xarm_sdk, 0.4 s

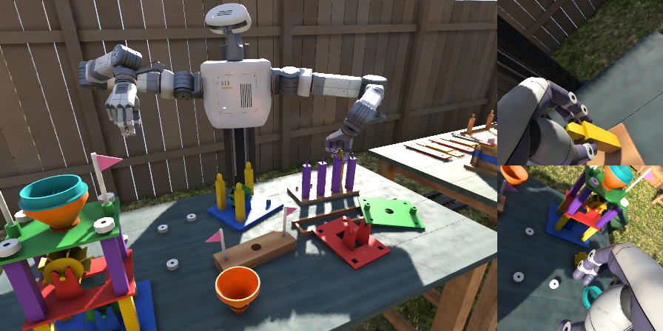R 480 -320 301, 0 0 -100, 100 0 0, 52, tips 15 13 124, 24 80 125, 6 80 125, -10 40 66, -21 39 60. L 331 379 109, 0 1 -100, 96 28 1, 19, tips 15 -28 125, 24 -61 126, 6 -63 126, -10 -40 66, -21 -39 59. Base. Camera 1325 -9 529, -92 3 -40, 5 100 -4
right.set_servo_cartesian([480.0, -319.9, 301.2, -179.9, -0.3, 90.0])
right.set_gripper_position(462)
right.move_thumb(15.1, 13.2, 124.4)
right.move_index(23.8, 80.4, 125.4)
right.move_middle(6.4, 80.4, 125.4)
right.move_ring(-9.8, 40.1, 65.8)
right.move_little(-21.4, 38.8, 59.8)
left.set_servo_cartesian([330.6, 379.4, 109.0, 179.7, -0.3, 106.0])
left.set_gripper_position(169)
left.move_thumb(15.3, -28.0, 125.1)
left.move_index(24.1, -61.3, 125.8)
left.move_middle(6.3, -62.8, 125.7)
left.move_ring(-9.9, -39.9, 65.7)
left.move_little(-21.4, -38.7, 59.4)
base.move(0.0, 0.0, 0.0)

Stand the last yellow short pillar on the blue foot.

right.set_servo_cartesian([480.1, -319.8, 301.2, -179.9, -0.3, 90.0])
right.move_thumb(15.2, 12.8, 124.4)
right.move_index(23.8, 80.9, 125.4)
right.move_middle(6.4, 80.3, 125.4)
right.move_ring(-9.9, 40.1, 65.8)
right.move_little(-21.4, 38.7, 59.7)
left.set_servo_cartesian([330.8, 379.6, 112.9, 179.7, -0.3, 106.0])
left.set_gripper_position(19)
left.move_thumb(16.4, -48.6, 117.9)
left.move_index(22.0, -50.9, 121.6)
left.move_middle(5.4, -54.2, 121.4)
left.move_ring(-9.9, -39.9, 60.9)
left.move_little(-20.5, -39.3, 56.4)
base.move(-0.1, 0.1, 0.0)
